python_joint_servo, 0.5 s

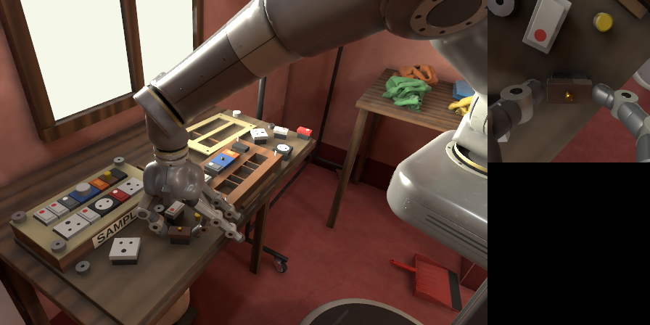R joints -83 57 -49 98 36 62 126, 436 416 57, -3 -2 -100, -67 -74 3, 48, tips 0 -37 176, 30 121 160, 0 34 178, -30 124 157. Torso joints 769. Camera 4 662 566, 59 -57 -57, -66 -75 7
arm.servo_j([-1.444, 0.999, -0.851, 1.714, 0.636, 1.080, 2.201])
arm.gripper.move(0.048)
arm.move_thumb(0.000, -0.037, 0.176)
arm.move_index(0.030, 0.121, 0.160)
arm.move_middle(0.000, 0.034, 0.178)
arm.move_ring(-0.030, 0.124, 0.157)
torso.move(0.769)

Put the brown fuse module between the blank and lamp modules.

arm.servo_j([-1.445, 0.995, -0.853, 1.717, 0.633, 1.081, 2.200])
arm.gripper.move(0.025)
arm.move_thumb(0.000, -0.016, 0.170)
arm.move_index(0.030, 0.115, 0.166)
arm.move_middle(0.000, 0.002, 0.167)
arm.move_ring(-0.030, 0.117, 0.163)
